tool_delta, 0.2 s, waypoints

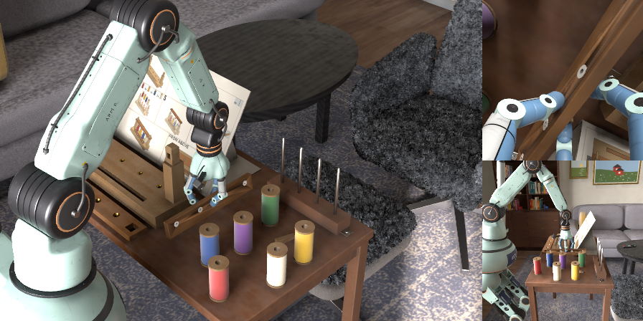R -76 1162 1468, 1 100 1, -70 0 72, 33, tips 0 -7 146, 28 18 148, -28 18 148. Base. Camera 1229, 0 58 82, 100 0 0

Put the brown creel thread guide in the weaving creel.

R499500456500500503485t500511492i498488497m502488498 B500500500
